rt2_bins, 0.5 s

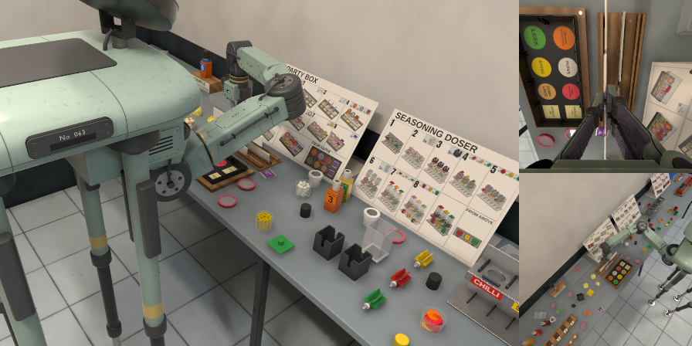R 693 296 123, 1 0 -100, 100 0 1, 2. Base. Camera -188 -750 819, 58 60 -55, 75 -66 7

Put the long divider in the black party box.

0 46 129 117 128 128 128 255 128 128 128
